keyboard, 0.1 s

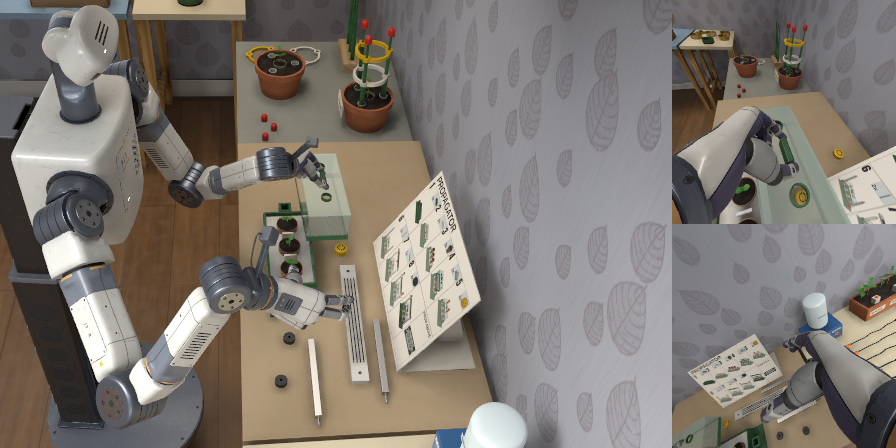R 40 1052 885, 31 57 76, 85 19 -49, 96, tips 15 -12 123, 24 105 124, 6 106 125, -10 40 66, -21 39 60. L 51 1292 1451, 65 76 8, 15 -2 -99, 25, tips 15 -18 124, 14 -71 125, 7 -45 63, -11 -42 56, -22 -41 51. Camera 2295, 5 71 70, 100 -7 0

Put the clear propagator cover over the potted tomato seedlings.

L> a15 f4 s20 x15
